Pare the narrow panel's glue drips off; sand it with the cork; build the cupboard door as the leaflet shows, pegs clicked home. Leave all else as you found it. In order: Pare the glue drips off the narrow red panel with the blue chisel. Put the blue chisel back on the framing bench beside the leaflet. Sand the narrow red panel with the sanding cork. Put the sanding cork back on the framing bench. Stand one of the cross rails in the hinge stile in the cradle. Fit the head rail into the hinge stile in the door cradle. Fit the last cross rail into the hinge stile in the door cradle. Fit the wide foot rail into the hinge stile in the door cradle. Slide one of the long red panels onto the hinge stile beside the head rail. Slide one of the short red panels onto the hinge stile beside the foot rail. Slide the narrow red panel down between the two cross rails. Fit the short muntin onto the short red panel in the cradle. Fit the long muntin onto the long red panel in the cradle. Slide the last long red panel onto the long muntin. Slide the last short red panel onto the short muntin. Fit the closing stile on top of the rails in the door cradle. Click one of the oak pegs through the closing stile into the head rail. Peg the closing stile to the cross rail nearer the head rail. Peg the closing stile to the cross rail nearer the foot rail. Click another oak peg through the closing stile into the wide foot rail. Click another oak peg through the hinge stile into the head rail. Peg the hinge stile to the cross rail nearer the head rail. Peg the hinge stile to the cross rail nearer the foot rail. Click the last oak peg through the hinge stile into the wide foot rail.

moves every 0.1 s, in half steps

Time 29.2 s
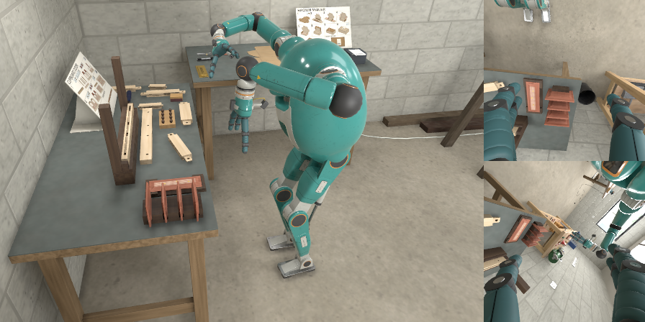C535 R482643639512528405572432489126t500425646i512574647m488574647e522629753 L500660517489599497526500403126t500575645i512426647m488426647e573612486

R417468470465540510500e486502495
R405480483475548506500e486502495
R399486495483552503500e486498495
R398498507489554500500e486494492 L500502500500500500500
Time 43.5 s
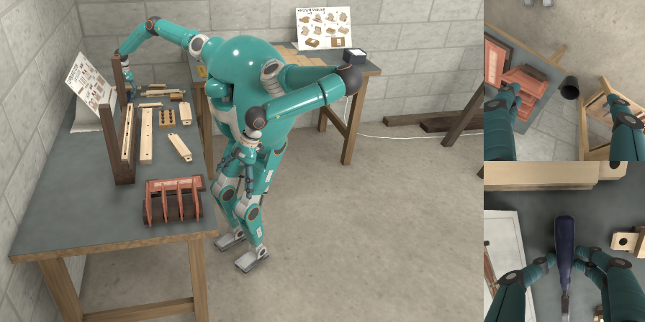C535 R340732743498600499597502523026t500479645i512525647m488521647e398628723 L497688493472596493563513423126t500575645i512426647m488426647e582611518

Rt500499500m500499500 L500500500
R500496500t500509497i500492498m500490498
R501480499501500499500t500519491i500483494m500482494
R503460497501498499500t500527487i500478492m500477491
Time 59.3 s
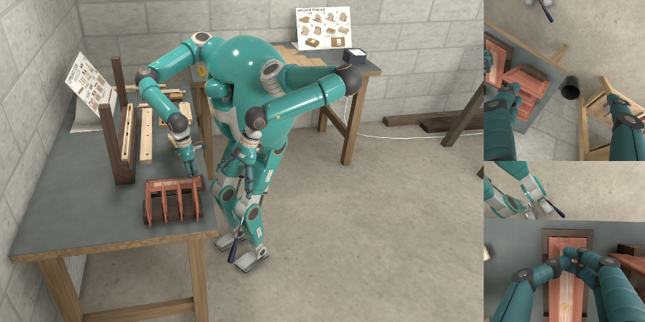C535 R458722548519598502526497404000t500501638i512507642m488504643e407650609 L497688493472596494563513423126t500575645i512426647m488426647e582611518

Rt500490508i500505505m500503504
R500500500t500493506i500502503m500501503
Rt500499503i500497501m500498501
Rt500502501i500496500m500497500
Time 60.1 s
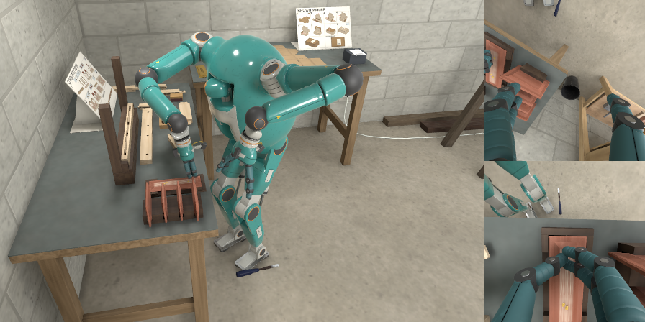C535 R458722548518598502527497404000t500498644i512504645m488503646e407650609 L497688493472596494563513423126t500575645i512426647m488426647e582611518

R497510477t500520488i500485492m500483491
R498516482t500512493i500491496m500489495
R498518493t500505497i500497498m500495497
R497512509t500499500i500502501m500499500
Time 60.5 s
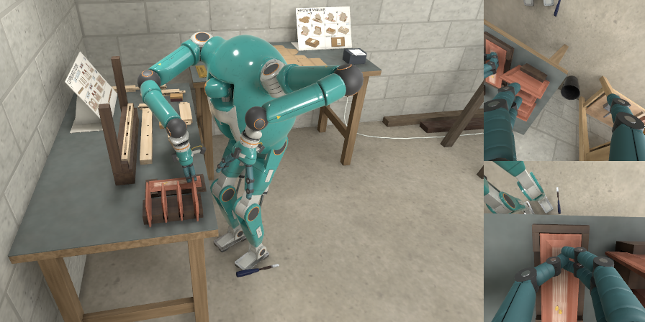C535 R457726545519598502527497404000t500498644i512504645m488503645e410652607 L497688493472596494563513423126t500575645i512426647m488426647e582611518

R496506518t500498500i500502501m500501500
R495504526t500499500
R495504528i500501500
R492498526
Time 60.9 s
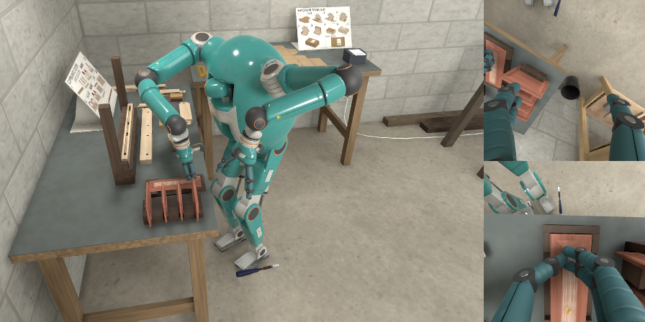C535 R456726550518598501527497404000t500496644i512505646m488504646e406652610 L497689493472596494563514423126t500575645i512426647m488426647e582611518

R486492517m500499500
R472486498
R456486480
R446494470501500499500
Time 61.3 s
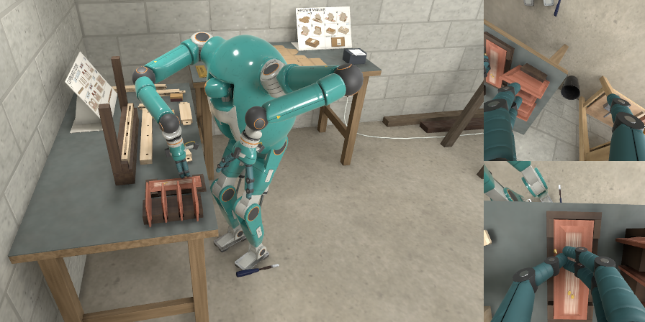C535 R448723548519598502527497404000t500496644i512506646m488504646e403650612 L497688493472596494563513423126t500575645i512426647m488426647e582611518

R440500467i500499500
R447504471
R459508477e508498491
R474514486
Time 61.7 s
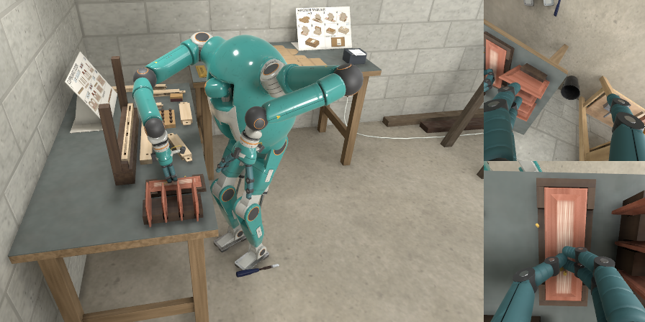C535 R438725542519598502527497404000t500496644i512505646m488504646e405651611 L497688493472596494563513423126t500575645i512426647m488426647e582611518

R490516496
R496514507
R493508513
R489508520
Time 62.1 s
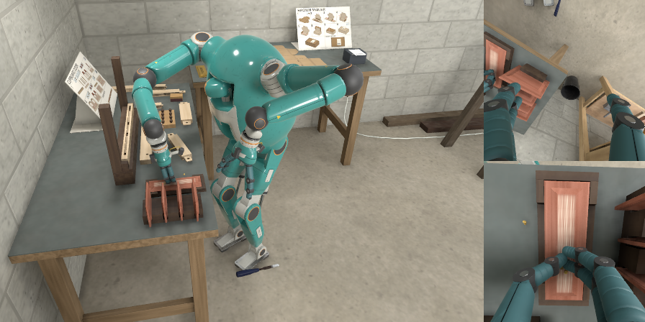C535 R437726543519598501527496404000t500496644i512505646m488504645e404651612 L497688493472596494563513423126t500575645i512426647m488426647e582611518

R486508523
R485508524
R485506524
R496490518
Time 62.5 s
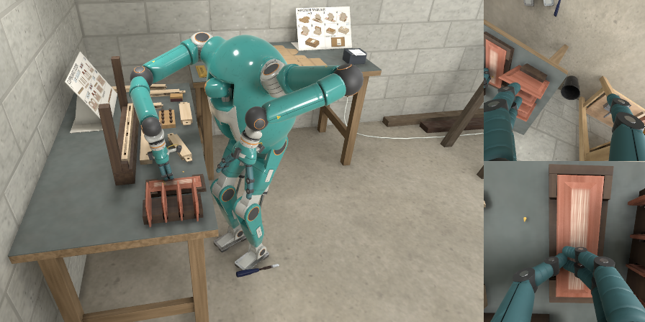C535 R434726547518598501527496404000t500496644i512505646m488504646e400651616 L497689493472596494563514423126t500575645i512426647m488426647e582611518

R513466507
R520454500
R518458498
R511476500
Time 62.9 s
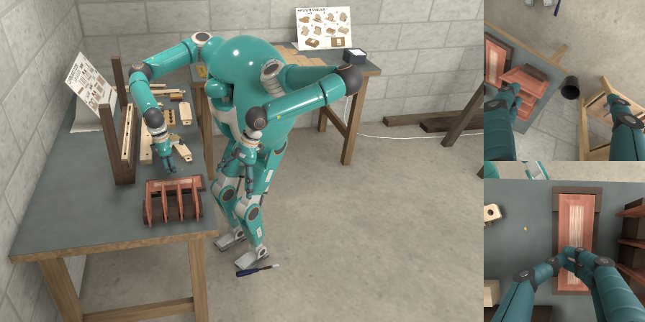C535 R438717548518598502527497404000t500496644i512505646m488504646e399647616 L497688493472596494563513423126t500575645i512426647m488426647e582611518

R503492500
hold
hold
hold
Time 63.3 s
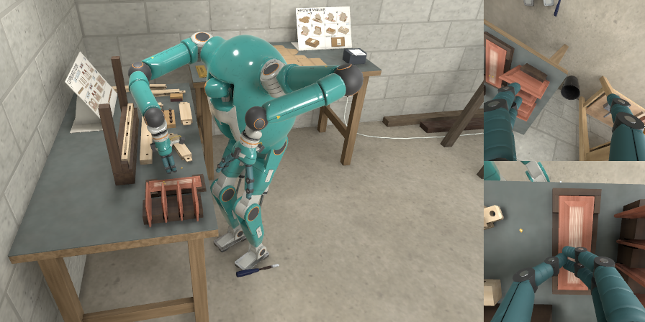C535 R438717548519598502527497404000t500496644i512505646m488504646e399647616 L497688493472596494563513423126t500575645i512426647m488426647e582611518

hold
hold
hold
hold
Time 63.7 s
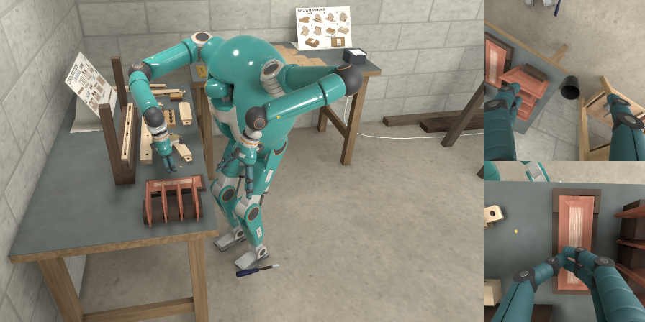C535 R438717548519598502527497404000t500496644i512505646m488504646e399647616 L497688493472596494563513423126t500575645i512426647m488426647e582611518

hold
hold
hold
hold
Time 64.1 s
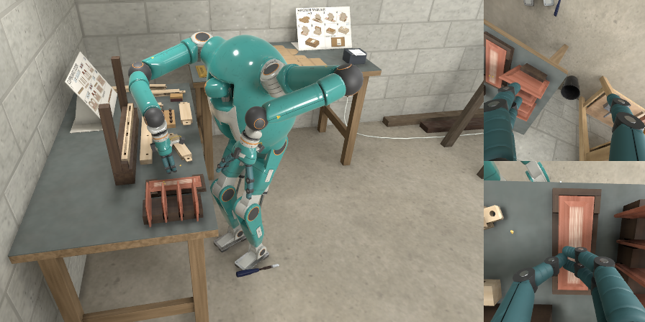C535 R438717548519598502527497404000t500496644i512505646m488504646e399647616 L497688493472596494563513423126t500575645i512426647m488426647e582611518

hold
hold
Rt500501500
hold
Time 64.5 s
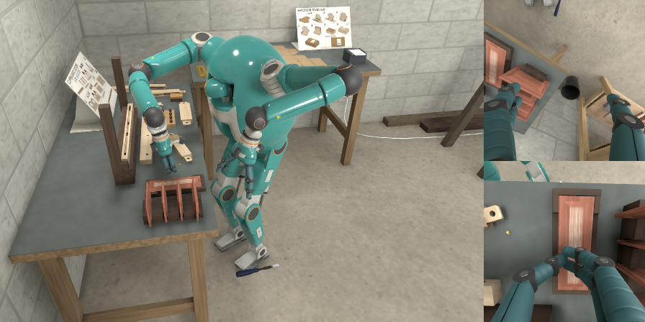C535 R438717548519598502527497404000t500496644i512505646m488504646e399647616 L497688493472596494563513423126t500575645i512426647m488426647e582611518

hold
hold
hold
hold
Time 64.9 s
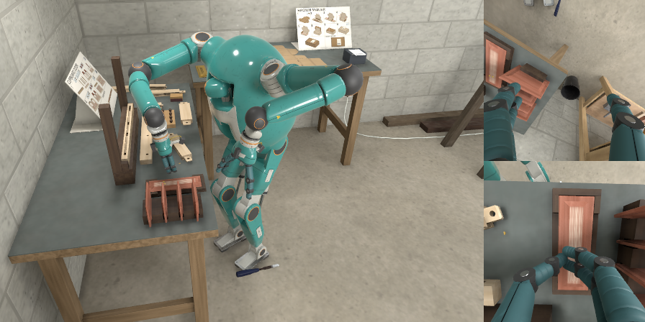C535 R438717548519598502527497404000t500496644i512505646m488504646e399647616 L497688493472596494563513423126t500575645i512426647m488426647e582611518

hold
hold
hold
hold
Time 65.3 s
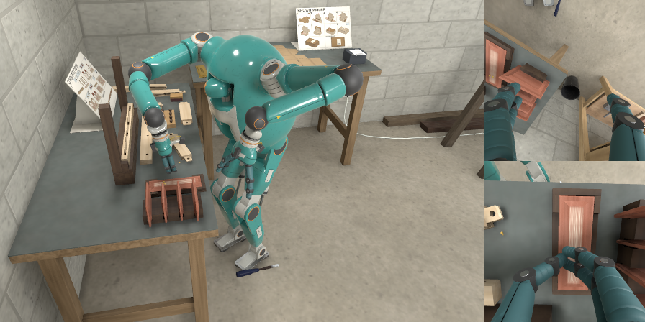C535 R438717548519598502527497404000t500496644i512505646m488504646e399647616 L497688493472596494563513423126t500575645i512426647m488426647e582611518

hold
hold
hold
hold
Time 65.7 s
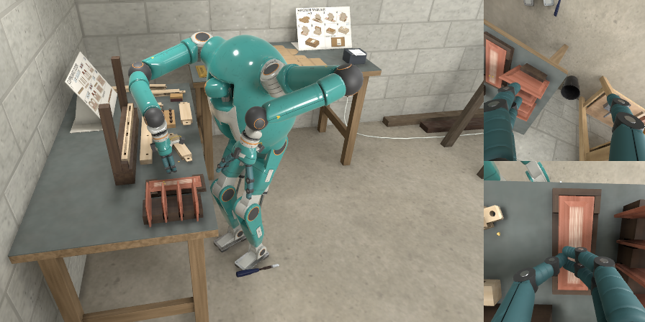C535 R438717548519598502527497404000t500496644i512505646m488504646e399647616 L497688493472596494563513423126t500575645i512426647m488426647e582611518

hold
hold
hold
hold
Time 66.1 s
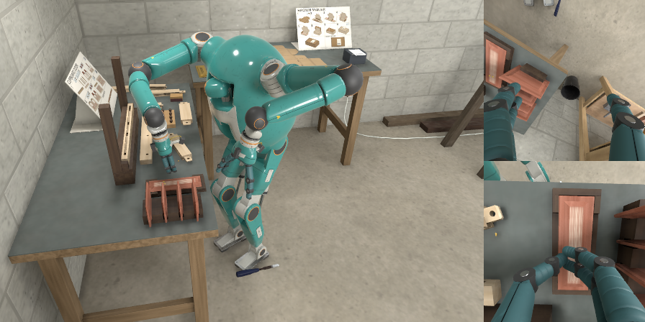C535 R438717548519598502527497404000t500496644i512505646m488504646e399647616 L497688493472596494563513423126t500575645i512426647m488426647e582611518

hold
hold
hold
hold
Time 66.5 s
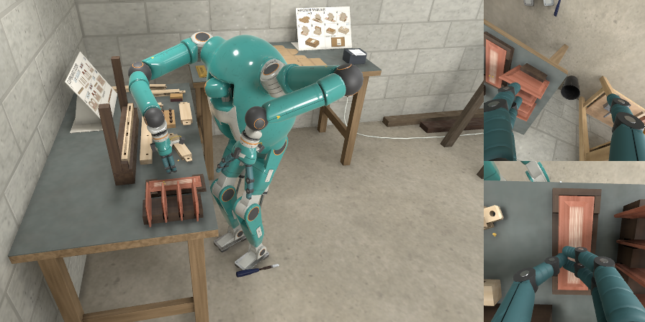C535 R438717548519598502527497404000t500496644i512505646m488504646e399647616 L497688493472596494563513423126t500575645i512426647m488426647e582611518

hold
hold
hold
hold
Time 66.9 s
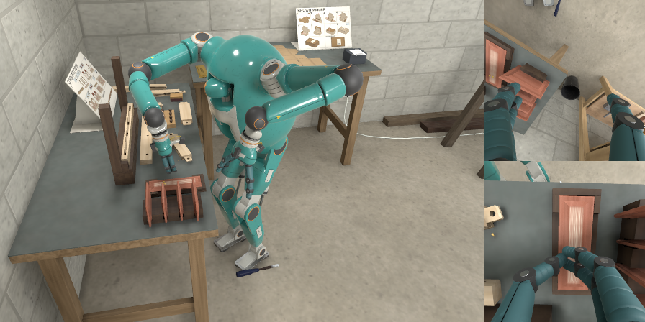C535 R438717548519598502527497404000t500496644i512505646m488504646e399647616 L497688493472596494563513423126t500575645i512426647m488426647e582611518

hold
hold
hold
hold
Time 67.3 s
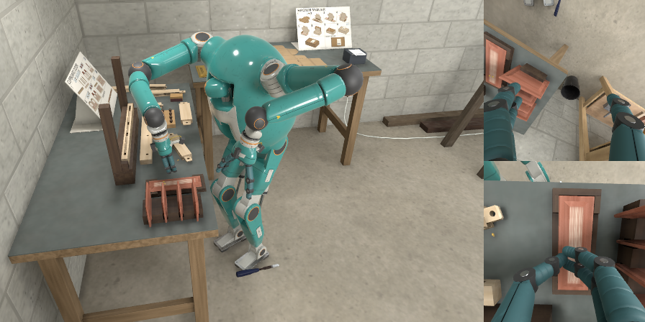C535 R438717548519598502527497404000t500496644i512505646m488504646e399647616 L497688493472596494563513423126t500575645i512426647m488426647e582611518

hold
hold
hold
hold
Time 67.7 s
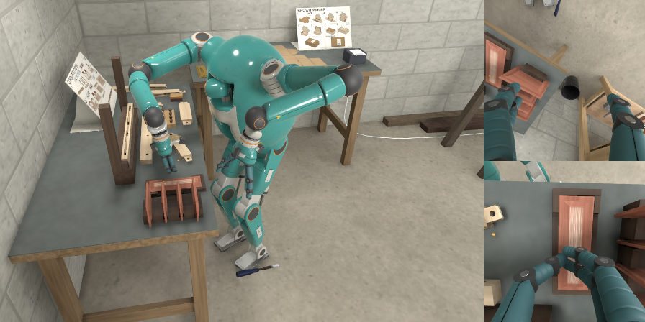C535 R438717548519598502527497404000t500496644i512505646m488504646e399647616 L497688493472596494563513423126t500575645i512426647m488426647e582611518

hold
hold
hold
hold
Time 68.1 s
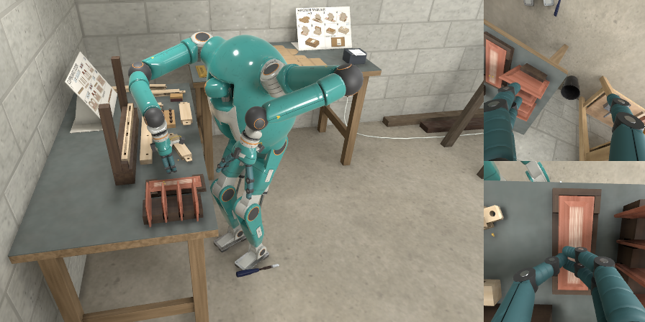C535 R438717548519598502527497404000t500496644i512505646m488504646e399647616 L497688493472596494563513423126t500575645i512426647m488426647e582611518

hold
Rm500498500
hold
hold
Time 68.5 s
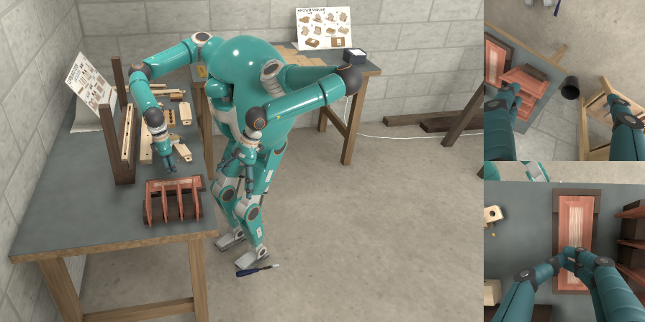C535 R438717548519598502527497404000t500496644i512505646m488504647e399647616 L497688493472596494563513423126t500575645i512426647m488426647e582611518

hold
Rm500499499
hold
hold
